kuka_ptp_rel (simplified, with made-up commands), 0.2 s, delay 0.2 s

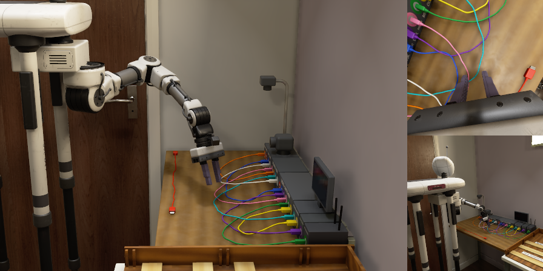R joints -65 98 107 127 -81 -51 -11, 667 -31 85, 22 -27 -94, -79 -61 -1, 32. Torso joints 671. Base. Camera 590 -1668 728, 2 96 -28, 100 -2 1

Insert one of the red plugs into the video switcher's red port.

PTP_REL {A1 0.20, A2 0.09, A3 1.57, A4 3.94, A5 1.14, A6 0.67, A7 4.10}
